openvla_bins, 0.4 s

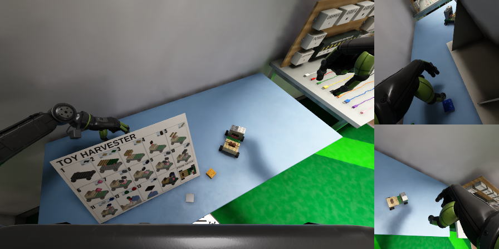R 359 -105 376, 0 59 80, -17 -79 58, 27, tips 15 17 124, 15 76 125, 6 43 74, -10 41 66, -21 39 60. L -301 67 656, 10 72 69, -83 45 -34, 55, tips 15 -12 124, 23 -82 126, 6 -82 125, -10 -40 66, -22 -39 60. Base. Head 0 54. Camera 1416, 0 -59 -81

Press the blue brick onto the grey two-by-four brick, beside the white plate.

127 128 128 128 128 128 73 128 128 128 128 128 128 128 128 128 128 128 128 128 128 128 91 157 142 127 135 132 148 128 128 128 128 128 128 128 128 128 128 128 128 128 128 128 128 128 128 128 128
